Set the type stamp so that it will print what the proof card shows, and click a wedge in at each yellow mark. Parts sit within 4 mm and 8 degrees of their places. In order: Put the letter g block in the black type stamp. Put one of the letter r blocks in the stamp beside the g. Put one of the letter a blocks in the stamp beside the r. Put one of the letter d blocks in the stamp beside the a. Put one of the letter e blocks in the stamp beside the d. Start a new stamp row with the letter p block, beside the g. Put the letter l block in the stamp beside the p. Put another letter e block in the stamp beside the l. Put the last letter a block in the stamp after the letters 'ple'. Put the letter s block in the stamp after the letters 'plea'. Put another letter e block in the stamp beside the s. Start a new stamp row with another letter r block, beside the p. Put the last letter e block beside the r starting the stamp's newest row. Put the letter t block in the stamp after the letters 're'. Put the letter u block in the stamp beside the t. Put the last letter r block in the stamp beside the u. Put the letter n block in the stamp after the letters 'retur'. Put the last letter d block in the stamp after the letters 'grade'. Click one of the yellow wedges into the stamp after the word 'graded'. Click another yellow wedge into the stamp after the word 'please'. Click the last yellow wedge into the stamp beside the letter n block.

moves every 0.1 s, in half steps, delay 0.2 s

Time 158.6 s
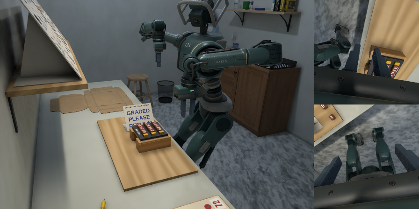C522 R502580618499600500493500600110e484539689 L533603488500600500407500463027e608539491

hold
hold
hold
hold
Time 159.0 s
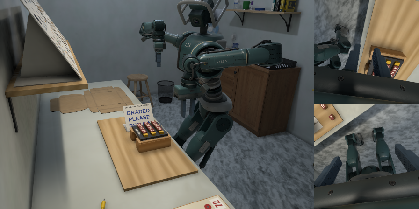C522 R502580618499600500493500600110e484539689 L533603488500600500407500463027e608539491

done
